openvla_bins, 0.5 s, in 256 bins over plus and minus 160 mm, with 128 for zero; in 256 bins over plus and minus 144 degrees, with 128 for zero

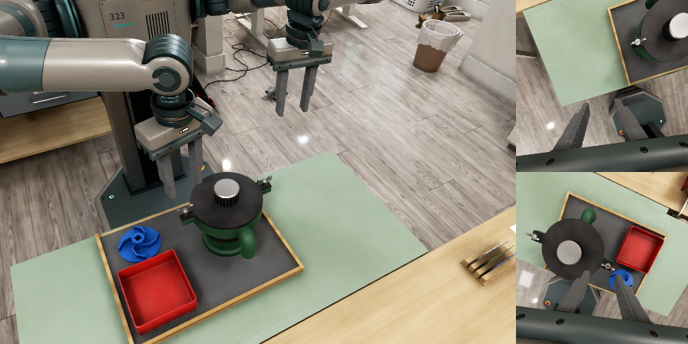R -145 23 749, -5 69 72, -73 47 -50, 50. L 79 -150 893, -5 69 73, -94 21 -27, 50. Base. Camera 781, 5 -70 -72

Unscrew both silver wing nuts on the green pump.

127 143 130 127 134 134 100 92 210 85 128 124 124 100 128 128 128
